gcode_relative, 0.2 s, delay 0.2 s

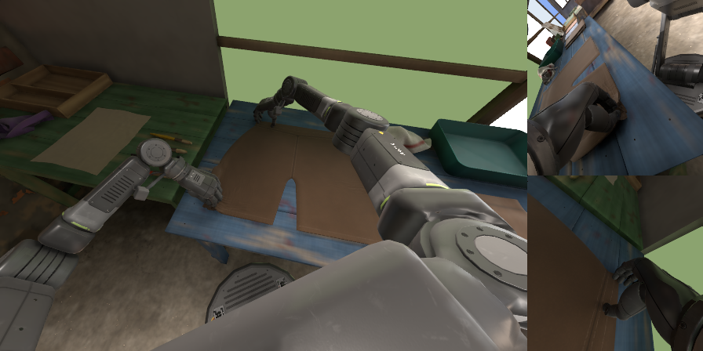R 694 -293 797, 8 -6 -99, 74 67 2, 52, tips 15 13 124, 21 81 125, 4 80 125, -12 81 122, -27 83 109. L 395 28 796, -1 -1 -100, 59 80 -2, 0, tips 17 -49 120, 17 -62 126, 4 -56 125, -13 -53 122, -27 -55 109. Base. Head -22 52. Camera 97 -29 1334, 51 -23 -83, -37 -93 3

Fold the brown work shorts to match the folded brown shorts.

T1 G91 G1 X0.0 Y0.0 Z0.0 A0.0 B0.0 C0.0 S52.3
T2 G91 G1 X-0.3 Y0.3 Z0.1
